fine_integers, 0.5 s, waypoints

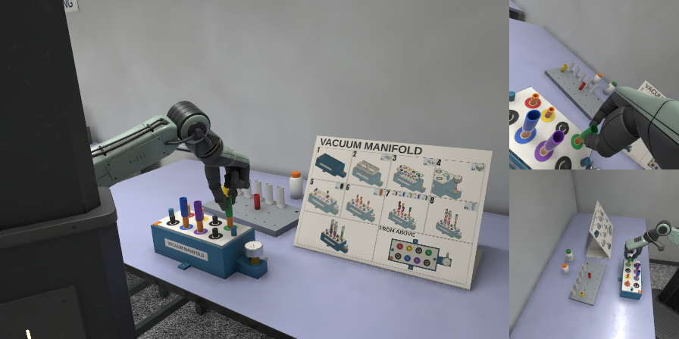R 207 -405 158, 3 -5 -100, 58 -81 6, 4, tips 20 40 148, 22 71 150, 8 54 76, -13 52 67. Base. Camera -722 -107 545, 88 -35 -31, -39 -92 -6
20734,-40487,15774,29378,9422,269,356,2044,4020,14836,2188,7145,14979,837,5426,7619,-1349,5208,6702,0,0,0

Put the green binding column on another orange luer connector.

20739,-40494,15772,29305,9399,403,608,2044,3920,14836,2170,7379,15026,835,5340,7666,-1346,5121,6697,-2,0,2
